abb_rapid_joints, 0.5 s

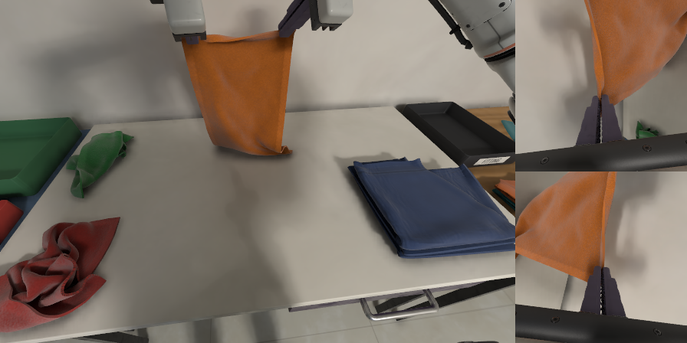R joints 94 31 -60 84 -117 77 126, 681 -123 1167, 74 27 -62, 62 10 78, 3. L joints 130 15 -110 84 78 -73 -10, 646 77 1168, 78 12 -62, -61 -9 -79, 4. Torso joints 314. Base. Head -6 47. Camera 149 -8 1283, 68 -7 -73, -10 -100 0
T_ROB_R: MoveAbsJ [93.7,30.7,-59.6,83.6,-117.0,77.3,125.7], vmax, fine, tool0;
T_ROB_R: g_MoveTo 3.0;
T_ROB_L: MoveAbsJ [130.0,14.5,-110.3,84.0,78.3,-72.9,-10.4], vmax, fine, tool0;
T_ROB_L: g_MoveTo 4.0;
Set_torso [313.9];
Set_base [0.0,0.0,0.0];
Set_head [-5.7,46.9];

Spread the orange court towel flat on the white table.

T_ROB_R: MoveAbsJ [97.3,23.0,-59.0,66.3,-117.7,69.0,114.3], vmax, fine, tool0;
T_ROB_R: g_MoveTo 5.7;
T_ROB_L: MoveAbsJ [129.2,9.6,-111.9,70.5,75.4,-70.5,-14.6], vmax, fine, tool0;
T_ROB_L: g_MoveTo 2.4;
